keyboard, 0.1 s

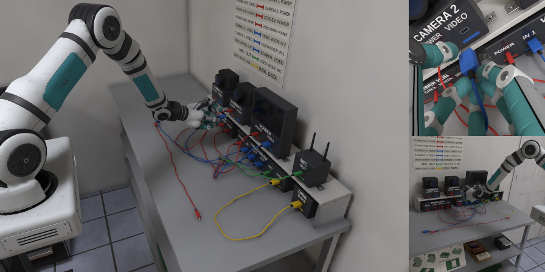R 45 594 1070, 81 41 42, -36 91 -19, 28, tips 0 -44 147, 12 -4 148, 6 9 148, -7 9 148, -12 -3 148. Base. Camera 755, 0 53 85, 100 0 0

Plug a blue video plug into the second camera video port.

> d12 f5 w7 x15
